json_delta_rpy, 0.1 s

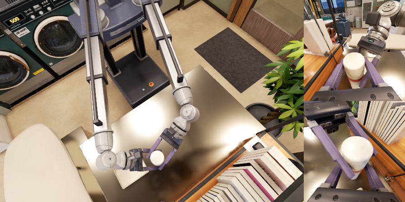R 901 -326 133, 39 67 -63, 86 -50 0, 56. L 902 -345 188, 24 -88 -40, -97 -26 0, 55. Camera 961 -337 909, -36 17 -92, 57 82 -7

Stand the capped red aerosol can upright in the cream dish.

{"right": {"grip": 0.58}, "left": {"position": {"x": -0.4, "y": 3.1, "z": 0.4}, "grip": 1.00}}
